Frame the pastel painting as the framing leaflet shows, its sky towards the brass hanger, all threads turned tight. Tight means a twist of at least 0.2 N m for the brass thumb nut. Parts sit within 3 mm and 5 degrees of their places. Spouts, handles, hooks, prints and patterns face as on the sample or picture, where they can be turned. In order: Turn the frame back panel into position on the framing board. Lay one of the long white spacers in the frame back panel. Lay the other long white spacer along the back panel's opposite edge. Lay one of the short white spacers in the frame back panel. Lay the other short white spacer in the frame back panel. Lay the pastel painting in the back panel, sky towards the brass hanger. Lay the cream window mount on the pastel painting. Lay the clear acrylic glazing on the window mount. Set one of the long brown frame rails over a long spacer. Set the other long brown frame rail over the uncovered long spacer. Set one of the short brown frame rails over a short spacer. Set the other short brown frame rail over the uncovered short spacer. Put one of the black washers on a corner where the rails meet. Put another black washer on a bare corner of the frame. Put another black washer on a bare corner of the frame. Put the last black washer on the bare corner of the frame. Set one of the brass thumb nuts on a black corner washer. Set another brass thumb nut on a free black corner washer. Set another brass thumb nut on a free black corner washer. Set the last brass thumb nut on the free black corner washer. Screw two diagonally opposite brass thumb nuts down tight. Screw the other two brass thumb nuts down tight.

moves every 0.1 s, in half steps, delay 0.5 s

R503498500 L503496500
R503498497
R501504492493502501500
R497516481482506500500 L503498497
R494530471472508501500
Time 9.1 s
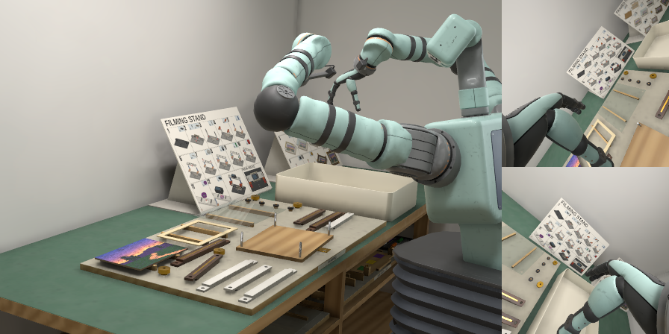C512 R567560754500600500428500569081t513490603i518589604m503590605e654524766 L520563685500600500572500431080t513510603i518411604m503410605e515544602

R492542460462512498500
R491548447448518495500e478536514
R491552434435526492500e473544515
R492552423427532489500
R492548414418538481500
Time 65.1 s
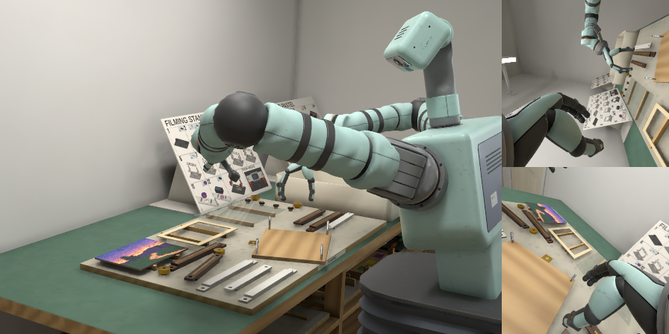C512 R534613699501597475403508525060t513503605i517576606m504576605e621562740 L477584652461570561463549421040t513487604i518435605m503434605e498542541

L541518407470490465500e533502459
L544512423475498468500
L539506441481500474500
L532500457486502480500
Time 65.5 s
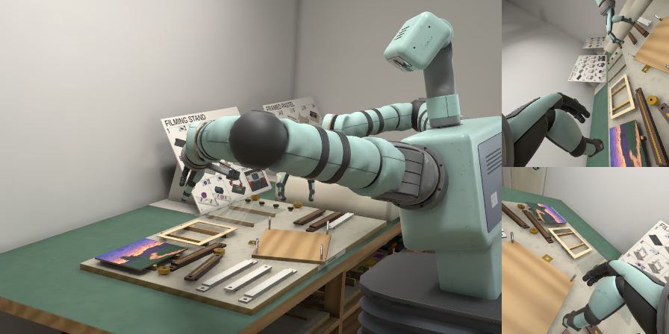C512 R534613699502597475403508525060t513503605i517576606m504576605e621562740 L468595623470592525507528404040t513487604i518435605m503434605e505547523

L522498473492502488500
L512498487
L505498496497500497500
L503496500499500498500
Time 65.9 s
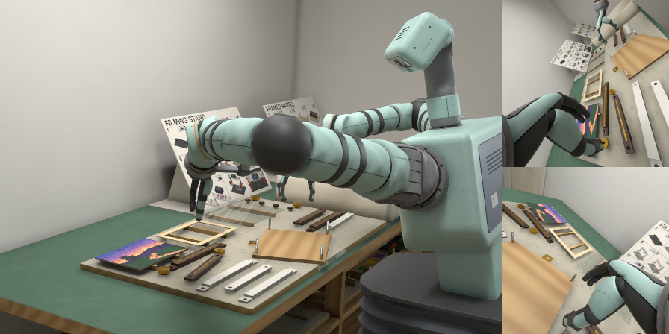C512 R534613699502597475403508525060t513503605i517576606m504576605e621562740 L477599603492600505517506402040t513487604i518435605m503434605e514547513

hold
L502498499
L502498499
hold
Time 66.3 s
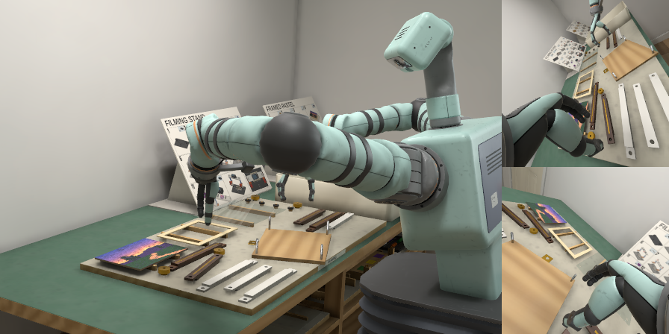C512 R534613699501597475403508525060t513503605i517576606m504576605e621562740 L481600598500600500516500401040t513487604i518435605m503434605e517546510

hold
Le498492504
hold
Le499484508
hold
Le499484508
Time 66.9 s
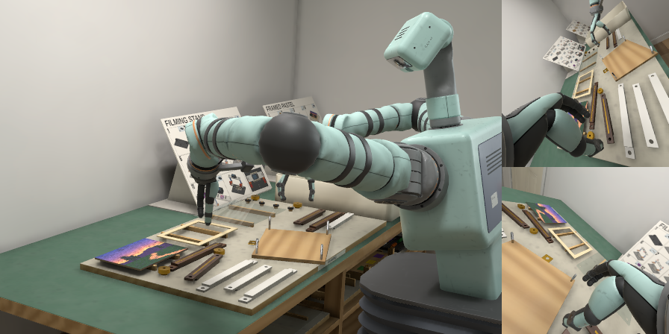C512 R534613699501597475403508525060t513503605i517576606m504576605e621562740 L481600598500600500516500401040t513487604i518435605m503434605e517546511

hold
Le499480511
Le499476514
Le500476513
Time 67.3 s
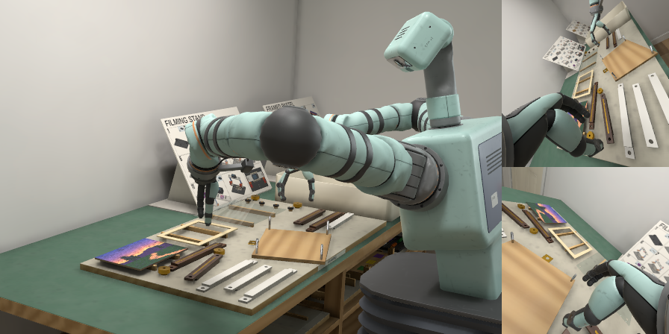C512 R534613699502597475403508525060t513503605i517576606m504576605e621562740 L481600598500600500516500401040t513487604i518435605m503434605e517544511

Le500474513
hold
Le498486510
hold
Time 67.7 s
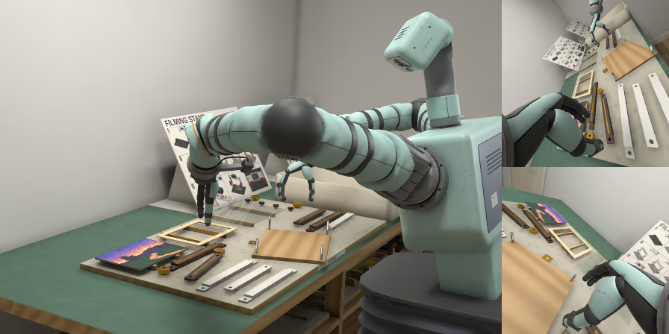C512 R534613699502597475403508525060t513503605i517576606m504576605e621562740 L481600598500600500516500401040t513487604i518435605m503434605e518540512

hold
R518492518505486503500 L527502516503506500500t500502500i500498500m500498500
R539488540512470505500 L554508535504512499500t500507500i500493500m500493500e488502510
R555486555516458507500 L574512550507516499500t500510500i500490500m500490500e480504517
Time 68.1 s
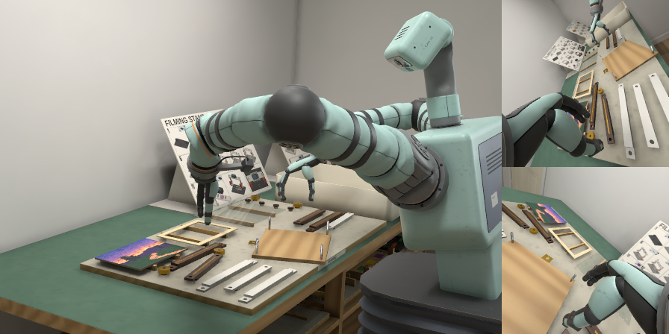C512 R534613699501597475403508525060t513503605i517576606m504576605e621562740 L481600598500600500516500401040t513487604i518435605m503434605e518536514

R562484563518452506500 L584516558507518499500m500492500e474502525
R563484567519450507500 L588518559509518498500e469502534
R560486564519450507500 L586518561509518498500e465498543
R547486549515460505500 L585518559510520499500e464486560
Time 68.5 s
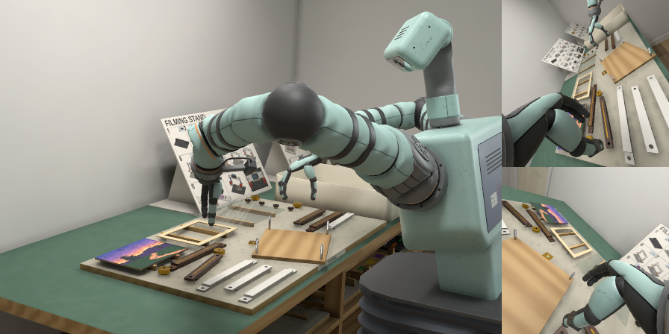C512 R536613702502598478402506517060t513503605i517576606m504576605e624561740 L485601601500600501513501401041t513488604i518434605m503433605e518535514

R531490534511474504500 L585518559510520499500e462486569
R517494517507486502500 L586518561509518498500e457496576
L586518561510518497500e456512580
L588518559510520497500e453534577
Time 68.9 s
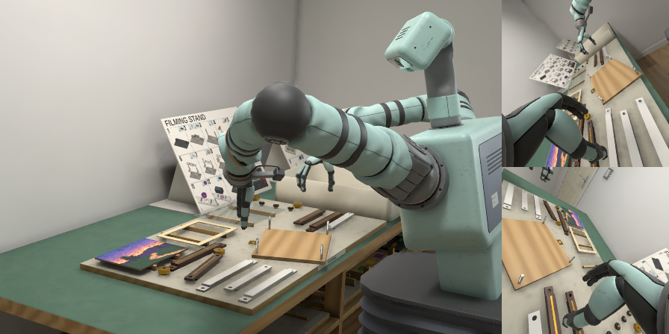C512 R549610716501600493402500482060t513503605i517576606m504576605e641555738 L502605613501600506500506400059t512496605i518425605m503425605e513536519

L588518559510520499500e451552579
L586518561510520499500
L586516561511518498500
L585518559511518498500
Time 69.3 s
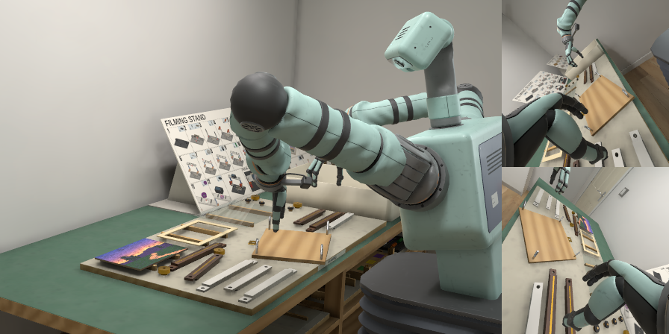C512 R555608723499600500406499466060t513503605i517576606m504576605e648551735 L521609627503599512486512402060t512497604i518425605m503424605e505534533

L579518556511518498500
L557522538507512499500
L532522522504506499500
L515514508
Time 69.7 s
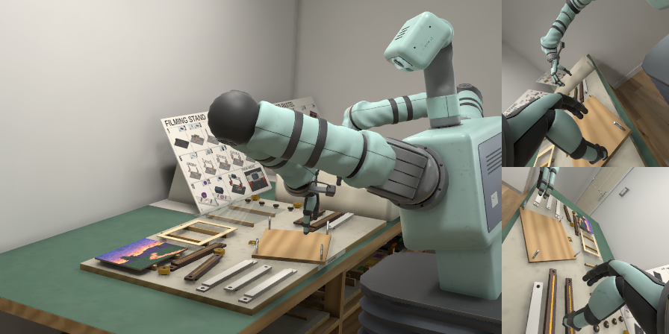C512 R555609723500600500406500466060t513503605i517576606m504576605e648551735 L539613641506598517472518406060t512497604i518424605m503424605e495543552

hold
L500498497
hold
hold
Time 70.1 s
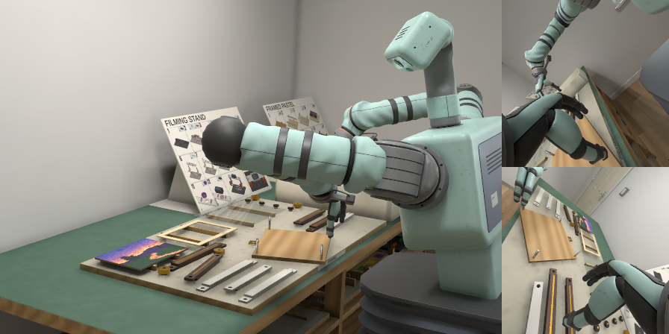C512 R555609723500600500406500466060t513503605i517576606m504576605e648551735 L554618652509597522462524411060t512497604i518424605m503424605e491556571

L500510497
L500522497
L500526497501502502500
L500526497
L500526497
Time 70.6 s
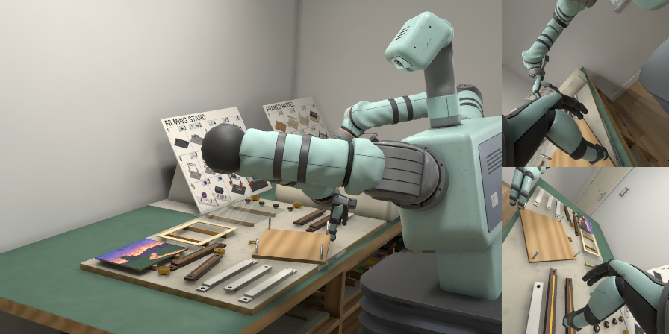C512 R555609723500600500406500466060t513503605i517576606m504576605e648551735 L555620652510597523462525411060t512497604i518424605m503424605e491560573

L500526497
L500526497
L499524498
L491512502
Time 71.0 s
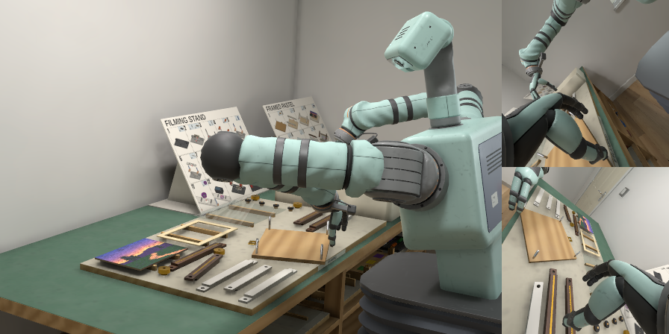C512 R555609723500600500406500466060t513503605i517576606m504576605e648551735 L555624652510597523461525411060t512497604i518424605m503424605e491565573

L481502506
L478498508
L477496510
L474498509t495500500
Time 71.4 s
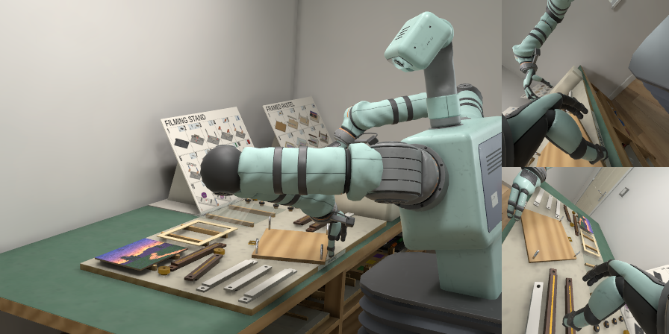C512 R555609723500600500406500466060t513503605i517576606m504576605e648551735 L555631652510597523461525411060t512497604i518424605m503424605e491571572

L472498511
L469498510t488500500
L469494510t480500500
L478480508t474500500e501460507
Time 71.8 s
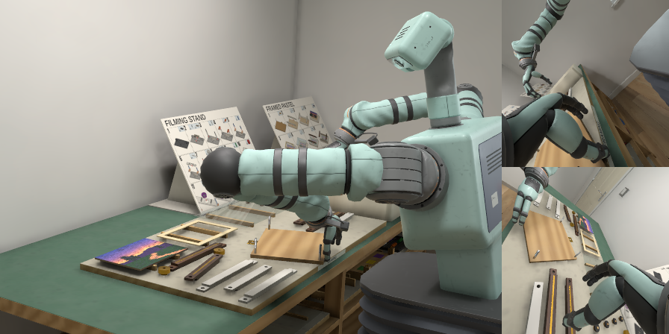C512 R555609723500600500406500466060t513503605i517576606m504576605e648551735 L552632654510597523461525411060t517497605i518424605m503424605e491571572

L497468500t484500499e502458506
L506460495t491500499e503460500
L508458493t500500501e503458500
L505458496t506500501
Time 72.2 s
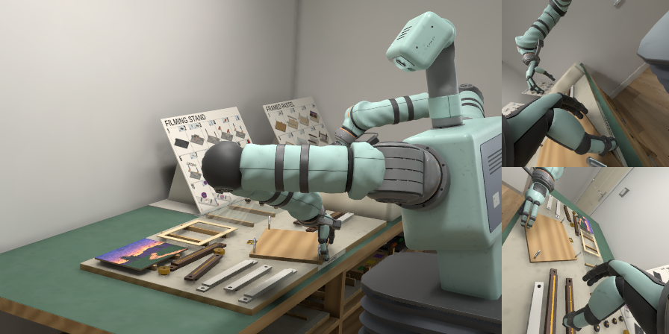C512 R556608723500600500406499466060t513503605i517576606m504576605e648551735 L548633655511597522462525411060t532497603i518424605m503424605e491568572

R500496497 L502462499t507500501
L499476498
L500490497
Lt501500500
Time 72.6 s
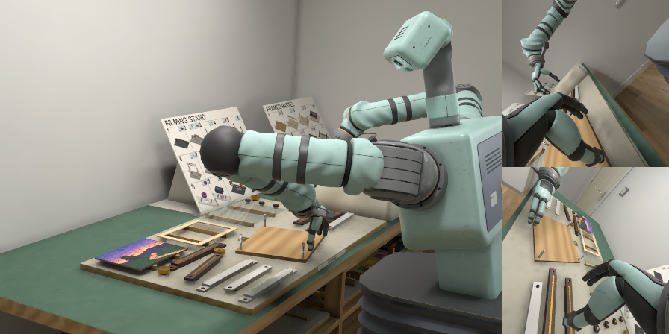C512 R555609723500600500406500466060t513503605i517576606m504576605e648551735 L545627657510597523461525411060t506497604i518424605m503424605e491560572

hold
hold
L486486483499490498500t500495500i500508501m500506500
L463476466496478498500t500490500i500513501m500511500
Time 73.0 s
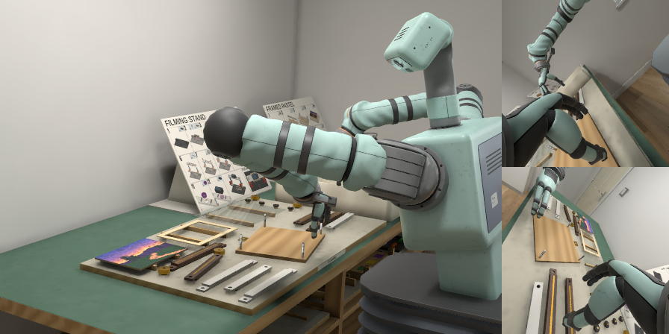C512 R555609723500600500406500466060t513503605i517576606m504576605e648551735 L545620656509597523461525411060t512497605i518424605m503424605e492552572

L443478449494466500500t500489500i500513500m500512500
R502496496500500500500 L430486436493456498500t500489500i500504500m500507500
L425490430492452497500t500497500i500504500m500505500
L422490430492452497500t500497500i500502500m500503500
L421490433490454498500t500500499m500501500
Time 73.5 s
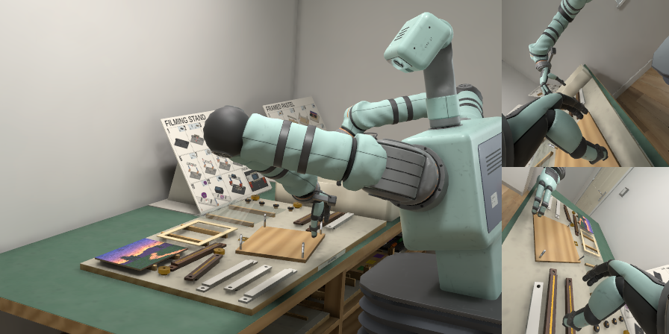C512 R555609723500600500406500466060t513503605i517576606m504576605e648551735 L544619655509597523463524410058t512496605i518426605m503425605e492551570

L421490433490452498500t501494499i500505499m500502500e531476426
L421490433490452498500t500499500i500501500m500501500
L421488433490452498500t500494499i500504499m500502499
L421490433490452498500t500501500i500498500m500500501
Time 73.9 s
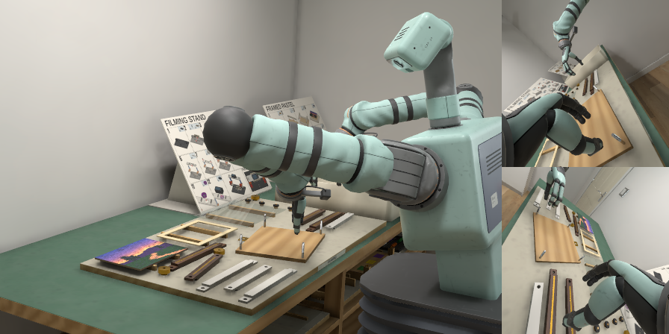C512 R555608723500600499406500466060t513503605i517576606m504576605e648551735 L529615642505598520493520402036t512485605i518436606m503436605e494549550

L421490433490452498500m500499500
L419490433490452498500
L419488433489452499500
L421488433489452499500
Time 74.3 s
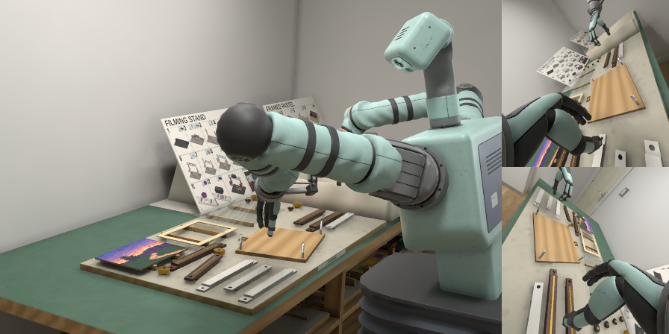C512 R555608723500600499406500466060t513503605i517576606m504576605e648551735 L511614628501599515529514405029t513482604i518441605m503439605e501545532

L425490438490456498500
L441492450493464498500
L460492466494476500500m500501500
L480494483496488501500
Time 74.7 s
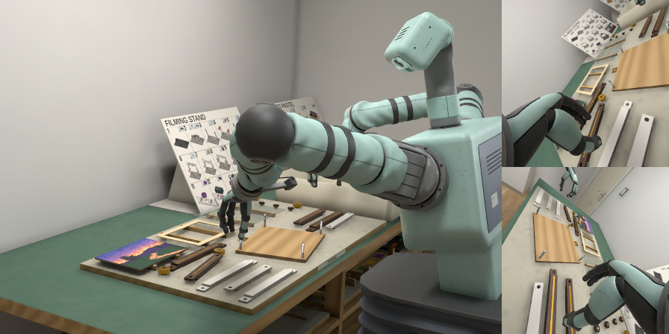C512 R555609723500600499406500466060t513503605i517576606m504576605e648551735 L494612613500600508561507421030t513482604i518440605m503439605e508544521

hold
hold
hold
hold
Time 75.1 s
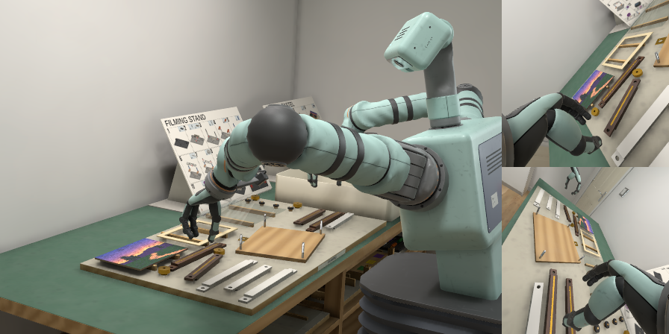C512 R555608723500600499406500466060t513503605i517576606m504576605e648551735 L478610600501600502583500444031t513483604i518439605m503438605e512544516

hold
hold
L501498502
hold
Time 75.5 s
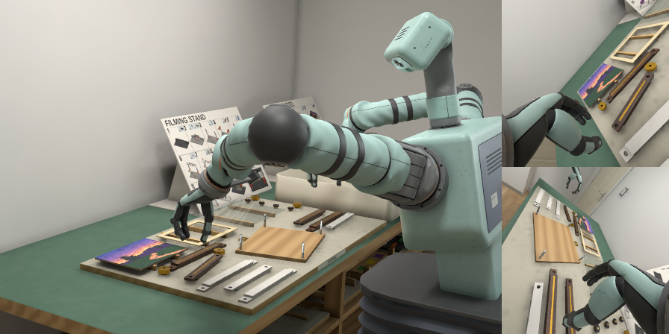C512 R555609723500600499406500466060t513503605i517576606m504576605e648551735 L475610597500600500586500449031t513483604i518439605m503439605e512544516

hold
L502496499
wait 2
B494495500
B483485501
L510492499501500502500 B471476501
B463469501
B459464501
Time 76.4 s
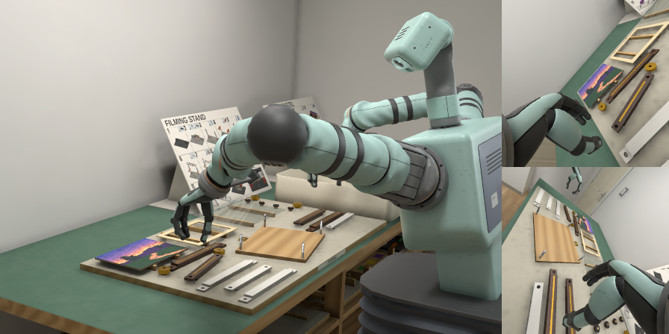C512 R555609723500600499406500466060t513503605i517576606m504576605e648551735 L475610598500600500586500449031t513483604i518439605m503439605e512544516

B458464502
B461467501
B468473501
B478482501
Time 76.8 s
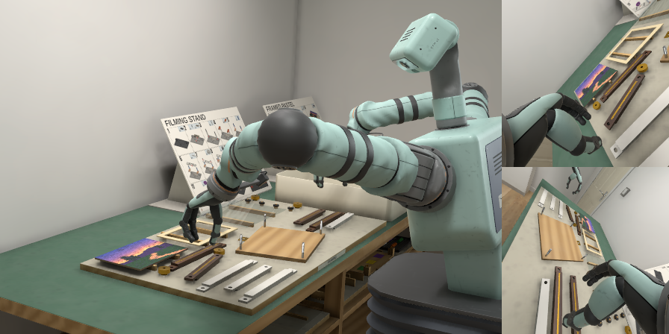C512 R562609724501600500406500466060t513503605i517576606m504576605e657550736 L483611599501600500586499449031t513483604i518439605m503439605e522544517

B490491500
hold
hold
hold
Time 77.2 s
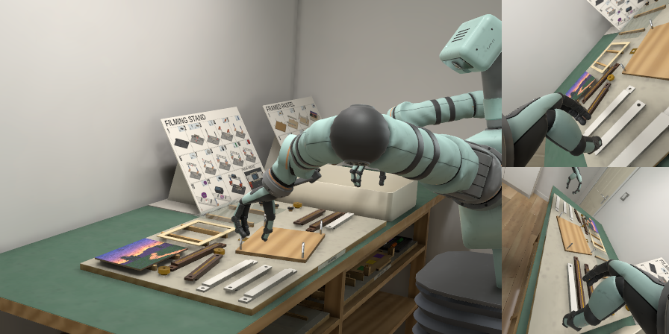C512 R588608728499600499406499465060t513503605i517576606m504576605e680551741 L508609603500600500586500449031t513483604i518439605m503439605e545544521

hold
hold
hold
hold
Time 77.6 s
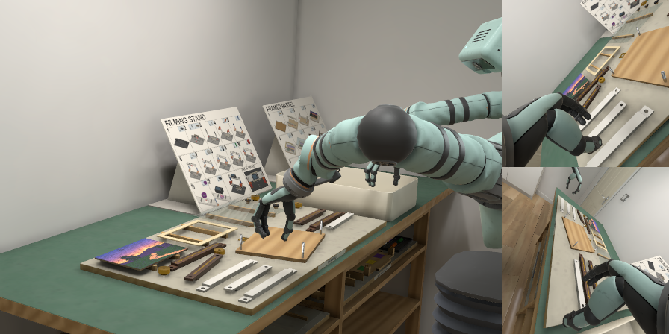C512 R595608730500600499406499465060t513503605i517576606m504576605e687551743 L516610604500600500586500449031t513483604i518439605m503439605e553544523

R497498500
hold
L502498499
L503514497
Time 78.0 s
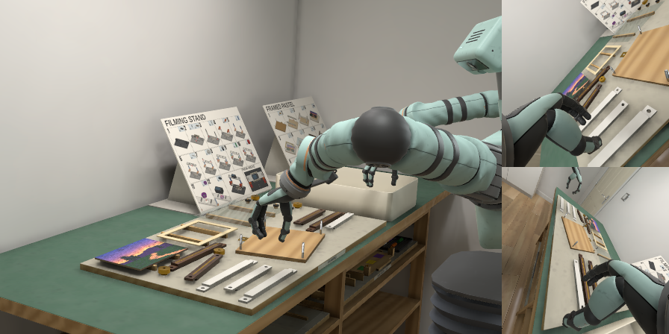C512 R594608729500600500406500465060t513503605i517576606m504576605e687551743 L515610604500600500586500449031t513483604i518439605m503439605e553544522

L502538496
R502498499 L499560493
L498572491
L499560493500498500500
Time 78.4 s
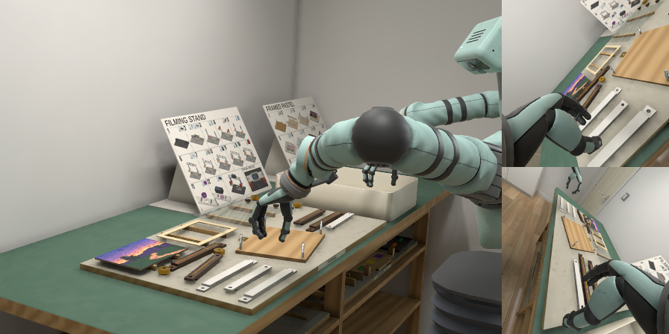C512 R594609730500600499406500465060t513503605i517576606m504576605e687551743 L515610604500600500586500449031t513483604i518439605m503439605e553544522

L500540494
L503518497
hold
L502498499
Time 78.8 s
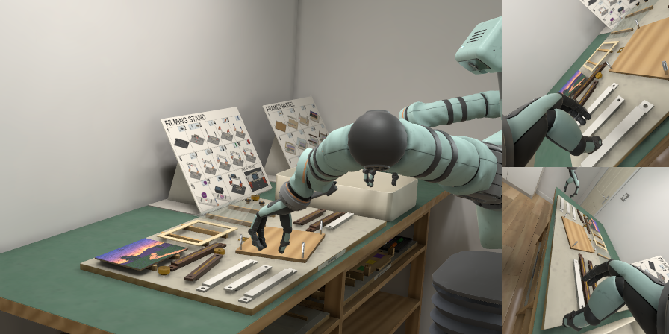C512 R594608730500600499406500465060t513503605i517576606m504576605e687551743 L515618603500600500586500449031t513483604i518439605m503439605e551546524

hold
hold
hold
L503510500
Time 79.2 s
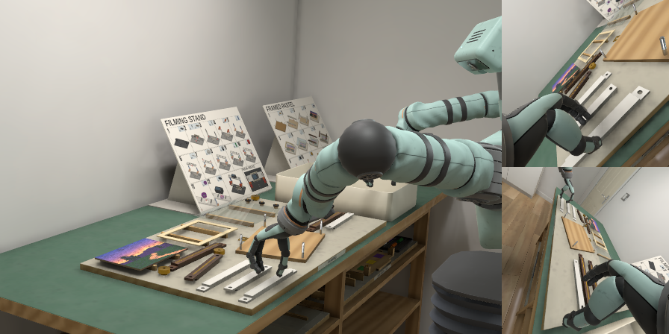C512 R594608729500600499406500465060t513503605i517576606m504576605e687551743 L514629603500600500587500450031t513483604i518439605m503439605e548550526

L503522500
L502524499
L503520497
L503510497
hold
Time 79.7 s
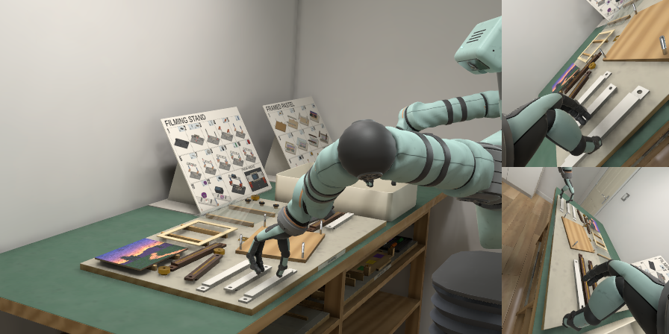C512 R594608729500600499406500465060t513503605i517576606m504576605e687551743 L514629602500600500586500450031t513483604i518439605m503439605e548550526

hold
hold
hold
Lt500495500i500505500m500505500
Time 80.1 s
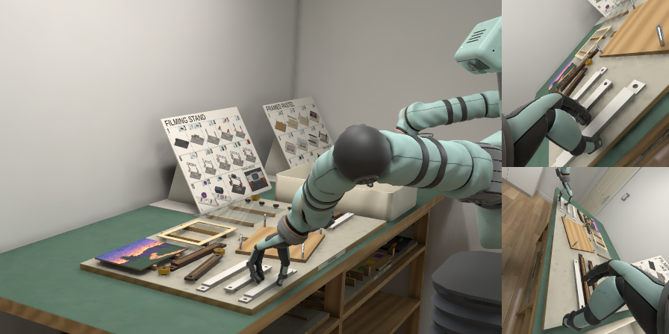C512 R594609729500600499406500465060t513503605i517576606m504576605e687551743 L515634603500600500587500450031t513483604i518439605m503439605e546552527

Lt500490500i500510500m500511500
Lt500498500i500501500m500501500
Lt500494499i500503499m500501499
Lt501489497i500506498m500502498
Lt501486497i500509498m500505499
Lt501489497
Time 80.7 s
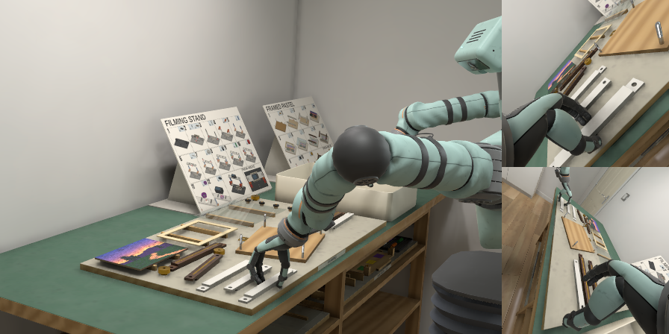C512 R594608729500600499406500465060t513503605i517576606m504576605e687551743 L515635602500600500587500450026t513481604i518441605m503442605e546552527

hold
Li499508498m500504499
hold
hold
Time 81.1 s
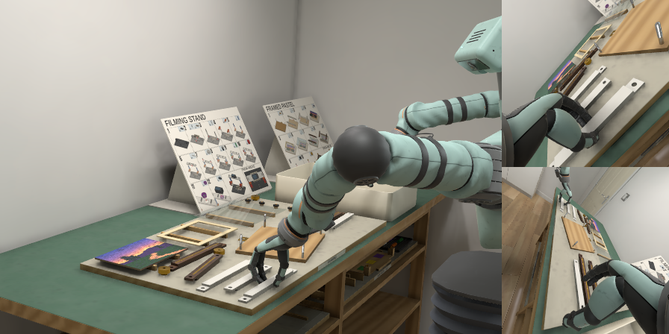C512 R594608729500600499406500465060t513503605i517576606m504576605e687551743 L515635602500600500587500450016t513474603i518446605m503445604e546552527

L502484499
L503466500
L504440505
L507422515
L520432541500496500500e490474525
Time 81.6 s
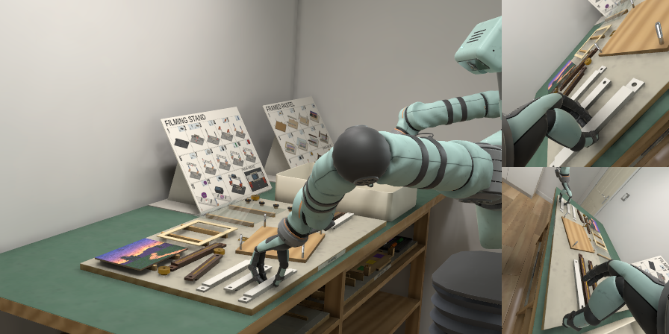C512 R594608729500600499406500465060t513503605i517576606m504576605e687551743 L515634602500600500586500450015t513474604i518446605m503446605e546552527

L532454568500492500500e465478561
L536476582498492501500
L537492587500492503500
L540496590501492502500
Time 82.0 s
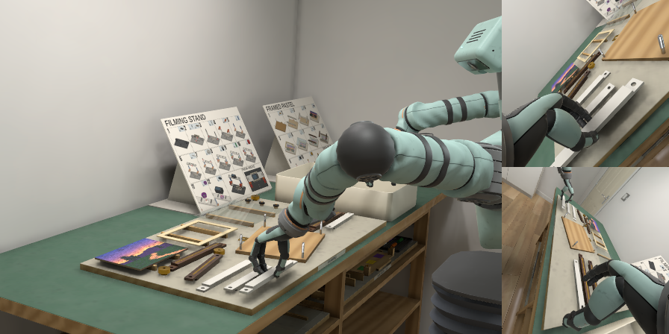C512 R594608729500600499406500465060t513503605i517576606m504576605e687551743 L515627603500600500587500450015t513474604i518446605m503446605e548550525

L541496588503492500500
L542496585503490500500
L540496587501490502500e484494616
L541498588501492502500e494492616
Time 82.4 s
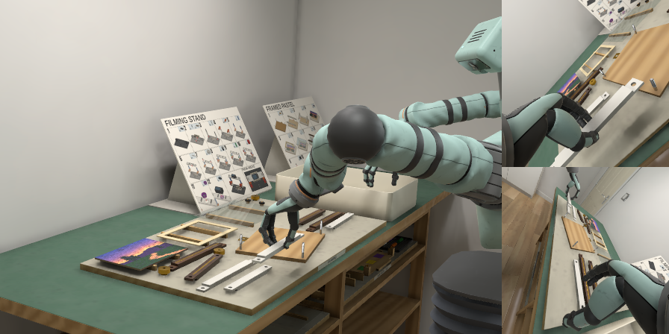C512 R594609729500600499406500465060t513503605i517576606m504576605e687551743 L521617616500600500589500454015t513474604i518446605m503446605e543545536

L541498588501492502500e505494617
L540496587501492502500
L538498581503492500500
L529506565503494500500
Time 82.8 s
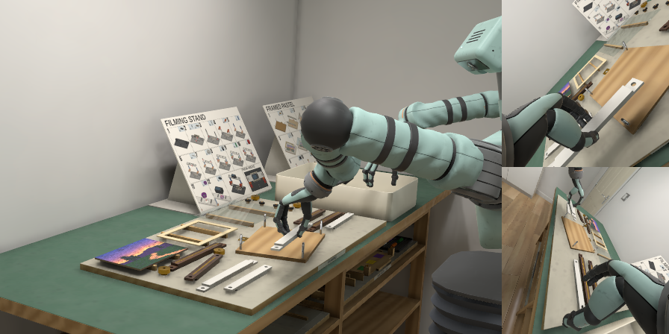C512 R594608729500600500406500465060t513503605i517576606m504576605e687551743 L529617636499600500592501460015t513474604i518446605m503446605e535544559

L521514543501496502500
L511514519
L503508503
L499504496
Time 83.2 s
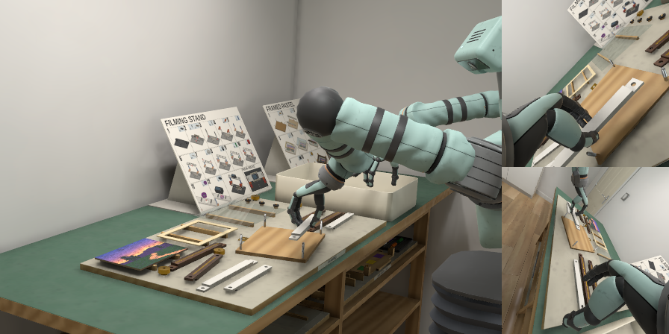C512 R594609730500600499406500465060t513503605i517576606m504576605e687551743 L538617656498600500594502466015t513474604i518446605m503446605e535542585

L500502494
hold
L502498499
hold
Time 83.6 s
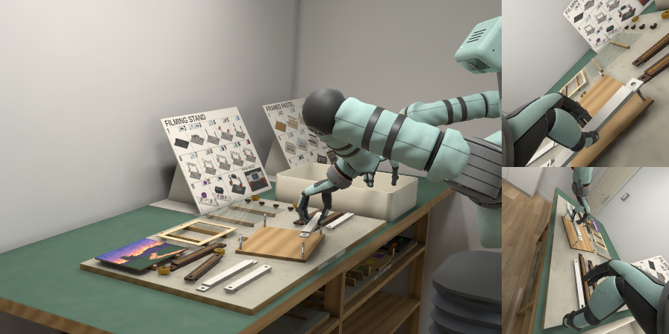C512 R594609730500600499406500465060t513503605i517576606m504576605e687551743 L542620667497600500595503470015t513474604i518446605m503446605e538544598

hold
L500496497
hold
hold
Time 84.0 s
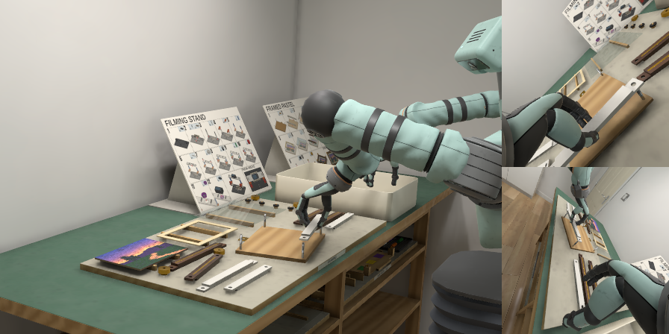C512 R594609730500600499406500465060t513503605i517576606m504576605e687551743 L542621667497600501595503470015t513474604i518446605m503446605e538545598

hold
hold
L502496496t500490497m501504498
L500496494
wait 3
L502500499
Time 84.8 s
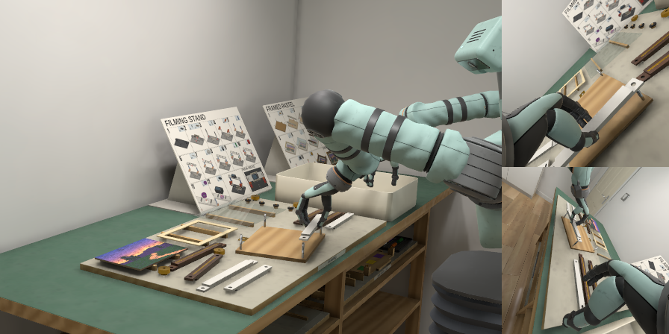C512 R594609730500600499406500465060t513503605i517576606m504576605e687551743 L542621667497600501595503470015t513474604i518446605m503446605e538545598

L500504497
L502508496
L502508496
L500508497
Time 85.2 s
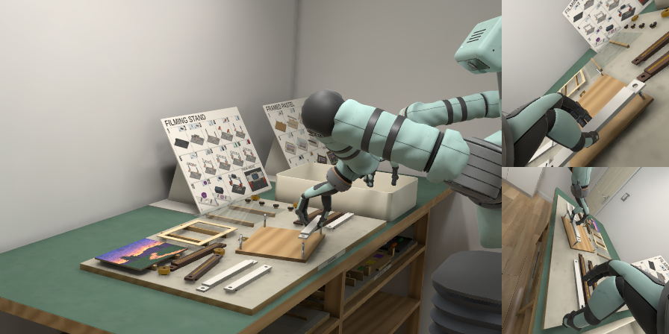C512 R594609730500600499406500465060t513503605i517576606m504576605e687551743 L542621667497600501595503470015t513474604i518447605m504446604e538545597

L500508497
hold
hold
hold
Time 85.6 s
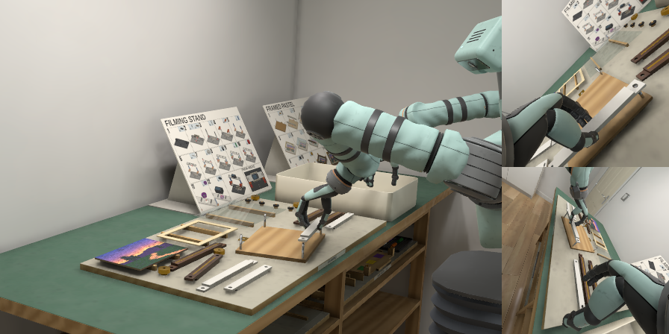C512 R594609730500600499406500465060t513503605i517576606m504576605e687551743 L542623667497600501595503470015t513474604i518447605m504446604e538546598

hold
hold
L503500497
L503504497
